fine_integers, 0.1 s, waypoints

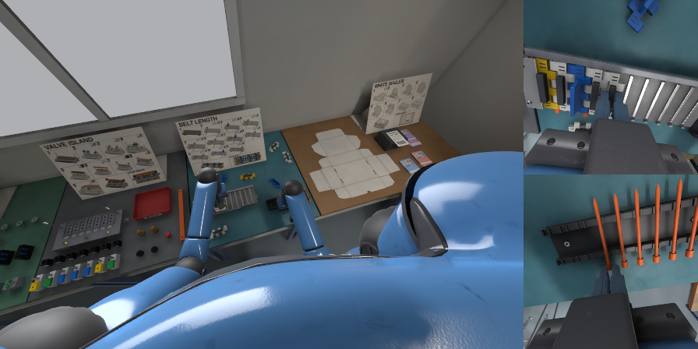R 358 -214 29, 0 0 -100, 0 -100 0, 6. L 476 83 60, -1 0 -100, 1 -100 0, 9. Base. Camera 97 -19 848, 51 -14 -85, -27 -96 0
35780,-21438,2927,31412,60,-23,646,47646,8255,6020,31413,97,-147,869,0,0,0

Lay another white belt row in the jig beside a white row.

35746,-21414,2936,31358,59,-46,46,47664,8249,5940,31428,-63,42,1469,12,8,3
